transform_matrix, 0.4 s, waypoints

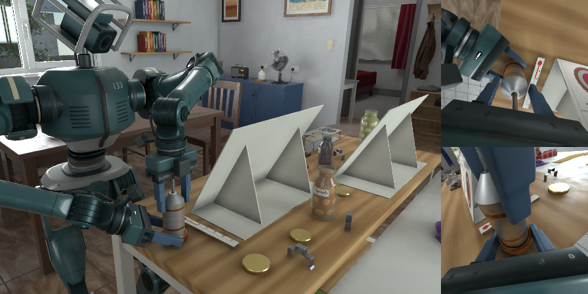R 523 1 16, 31 84 -44, 94 -35 0, 62. L 523 3 99, 0 0 -100, -13 99 0, 61. Base. Camera 1125 -355 457, -73 61 -31, 64 77 1
right matrix: 0.148 0.938 0.312 0.523 0.412 -0.346 0.843 0.001 0.899 0.003 -0.438 0.016; gripper: 0.062
left matrix: -0.991 -0.134 0.001 0.523 -0.134 0.991 0.000 0.003 -0.001 0.000 -1.000 0.099; gripper: 0.061
base: 0.000 0.000 0.000

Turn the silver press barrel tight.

right matrix: 0.149 0.938 0.312 0.523 0.415 -0.346 0.841 0.001 0.897 0.004 -0.441 0.016; gripper: 0.053
left matrix: -0.992 -0.129 0.002 0.524 -0.129 0.992 -0.001 0.003 -0.001 -0.001 -1.000 0.099; gripper: 0.043
